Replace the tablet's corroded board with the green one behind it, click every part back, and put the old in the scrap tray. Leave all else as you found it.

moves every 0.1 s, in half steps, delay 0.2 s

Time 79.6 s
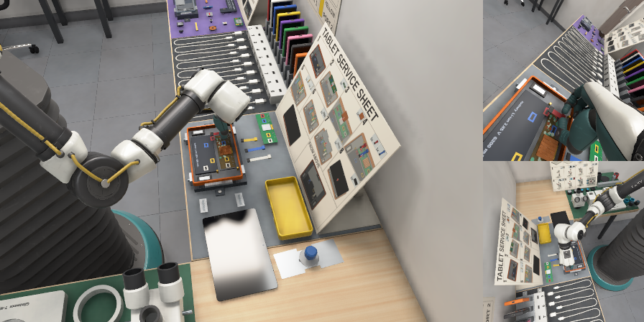C550 R483687429501600500482500598001t517534607i518557608m506545563r490542556l478542551e429639355

hold
R512494508500498500500
R528492517
R548494527500498500500
R560498532500496500500
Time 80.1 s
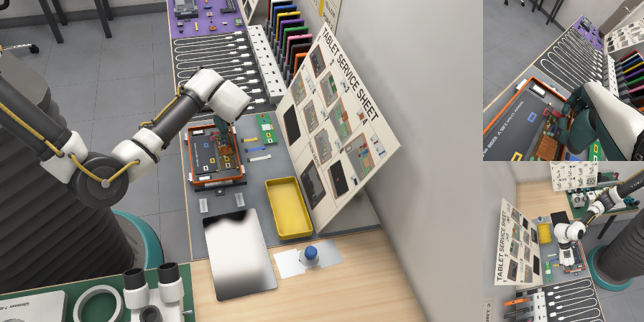C550 R484687429500600500482500598001t517534607i518557608m506545563r490542556l478542551e430639356

R570504538499496499500
R570514538499496499500
R551532530499496499500
R524544516
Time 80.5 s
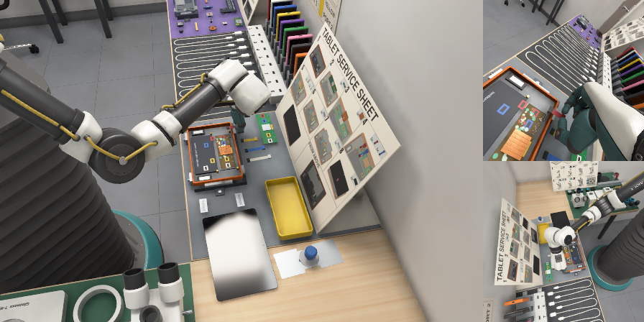C550 R496687435500600500480500598001t517534607i518557608m506545563r490542556l478542551e437636370

R506542505
R500530500t501507496i501494497
R499516499t500502499i500498499
Rt500499500i500501500
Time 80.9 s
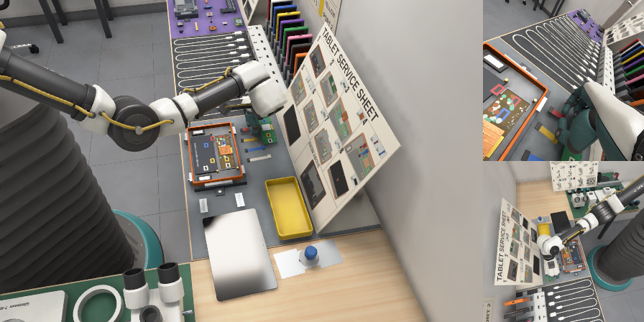C550 R503695440500600499478501597001t517534607i518557608m506545563r490542556l478542551e442631384

Rt500497500i500504500
Rt500495501i499505501
Rt500496500i499504500
Ri499504501
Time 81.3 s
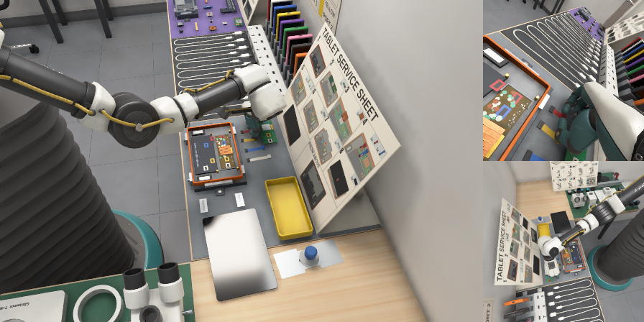C550 R503698440500600499478501597003t517533606i518557608m506545563r490542556l478542551e442630385

hold
Rt500499501
hold
Ri499502501
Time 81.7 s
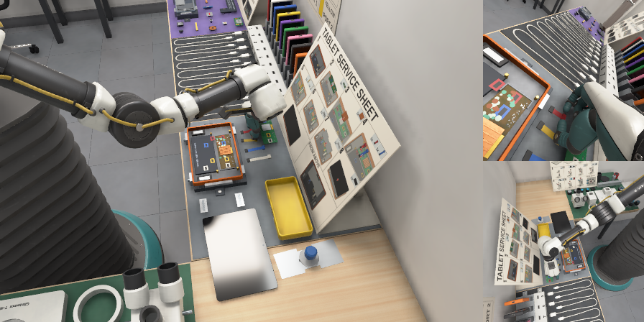C550 R504698440501600499478501597008t517530606i518561608m506545563r490542556l478542551e442631385

hold
Ri499502502
hold
R496490499
R496478499
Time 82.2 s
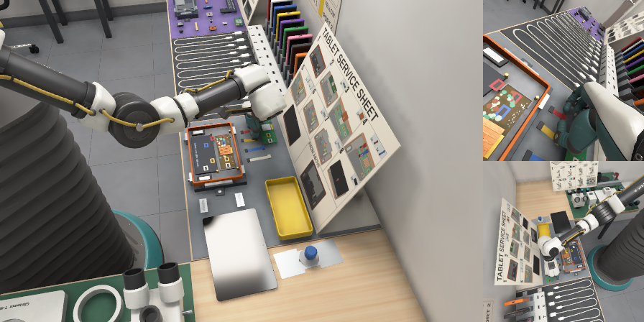C550 R504698440501600499478501597008t517530607i518561608m506545563r490542556l478542551e442631385

R494462495t500501500
R489446488i500500499m500499505r500500503l500499504
R476450470500502500500t499492499i499509498m500500506r500499503l500499503
R460464449m500500506r500498507l501498506
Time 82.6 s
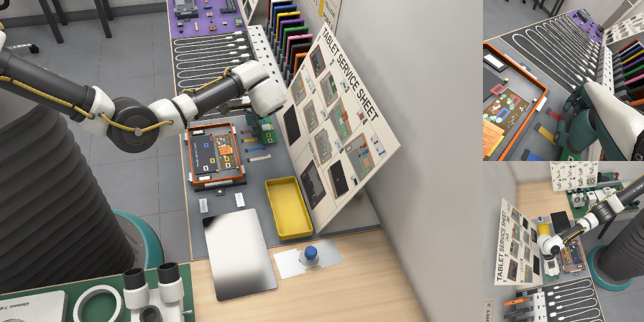C550 R503693439501600499478501598009t517530607i517563610m506545563r490542556l478542551e441632383

R448482432501504501500i499507499m500500506r500500504l500499503
R445492430501504501500m500499505r500499503l500500503
R449498436m500499504r500500502l500500502
R457498449501502501500r500500502
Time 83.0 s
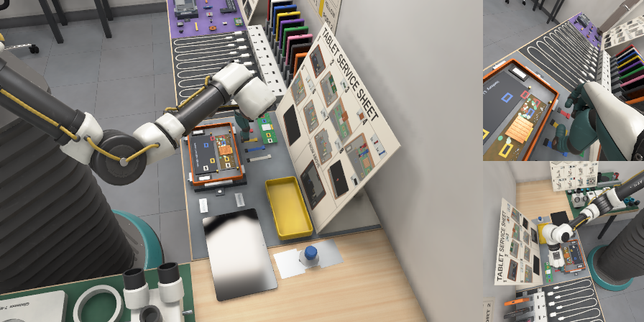C550 R495687429501600499480501598021t516522606i517571608m506544571r490541562l478540557e437635365

R466496460m500500501r500500502
R476498470r500500502l501500501
R483498483499502501500
R490498491
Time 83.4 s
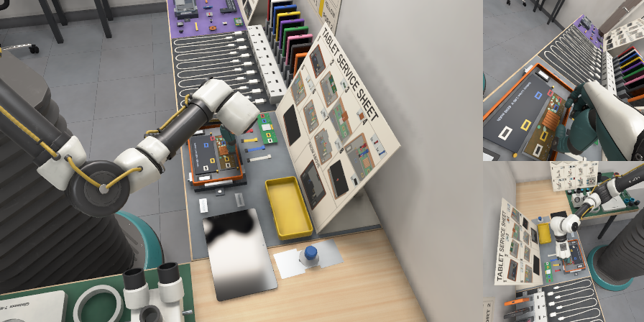C550 R487687418501600500481500598021t516522606i517571608m506543574r490541564l478540558e434633346

R496496499500500500500r500500501
hold
hold
R499510501
